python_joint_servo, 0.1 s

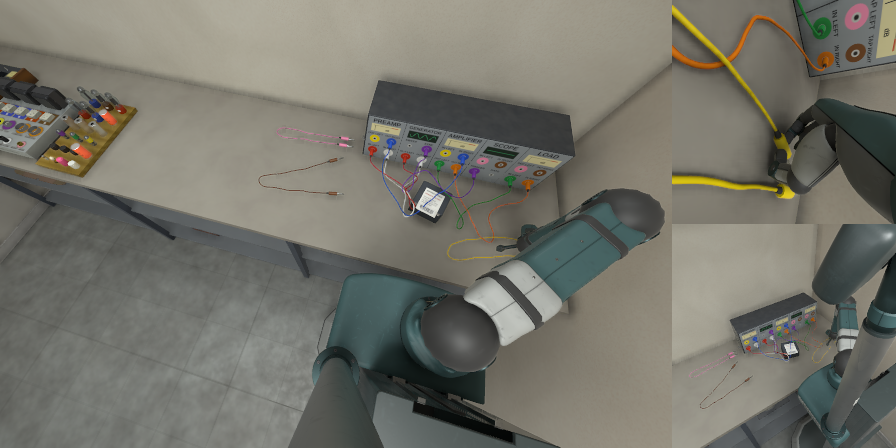R joints 43 74 91 -32 -46, 502 -426 850, -7 -53 -85, 99 -13 0, 2, tips 18 34 106, 18 59 108, 7 44 69. Torso joints 827. Base. Camera -3 189 1756, 40 11 -91, 26 -96 0
arm.servo_j([0.745, 1.295, 1.583, -0.566, -0.810])
arm.gripper.move(0.002)
arm.move_thumb(0.018, 0.034, 0.106)
arm.move_index(0.018, 0.059, 0.108)
arm.move_middle(0.007, 0.044, 0.069)
torso.move(0.827)
base.move(0.000, 0.000, 0.000)

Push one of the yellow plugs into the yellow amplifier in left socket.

arm.servo_j([0.745, 1.289, 1.585, -0.562, -0.811])
arm.gripper.move(0.000)
arm.move_thumb(0.019, 0.049, 0.098)
arm.move_index(0.021, 0.043, 0.098)
arm.move_middle(0.007, 0.044, 0.066)
